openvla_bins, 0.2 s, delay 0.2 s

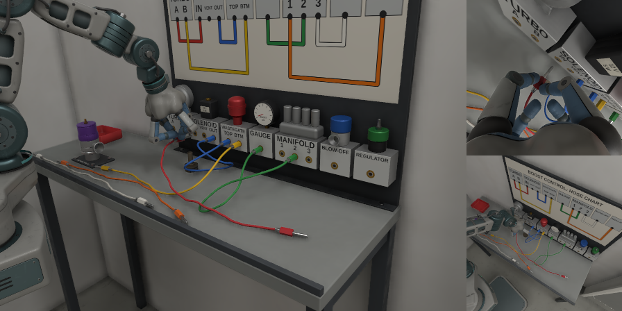R -143 -51 1084, 29 74 60, 71 25 -66, 27, tips 0 -25 161, -1 0 150, 0 20 124, -21 0 124. Base. Camera 431, -5 -93 -36

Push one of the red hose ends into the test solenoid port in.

129 128 129 133 125 122 19 128 128 128 128 128 128 128 128 128 128 128 128 128 128 128
